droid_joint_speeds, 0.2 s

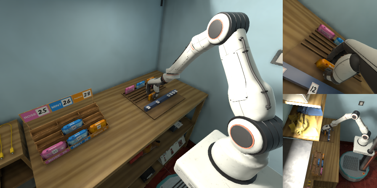R joints 17 38 106 -87 -17 76, 697 -120 858, 2 0 -100, 99 11 2, 27, tips 21 39 177, 33 88 178, 9 88 178, -14 57 94, -30 56 84. Torso joints 578. Base. Camera 56 459 1493, 65 -48 -59, -57 -82 4

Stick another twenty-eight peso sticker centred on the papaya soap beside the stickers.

[-0.01, 0.07, -0.11, -0.55, 0.01, 0.56, 0.83, 0.000, 0.000, 0.000, 0.000, -0.015, 0.000, 0.000, -0.016, 0.000, 0.000, 0.000, 0.000, 0.000, 0.000, 0.000, 0.000, 0.000, 0.000, 0.00]
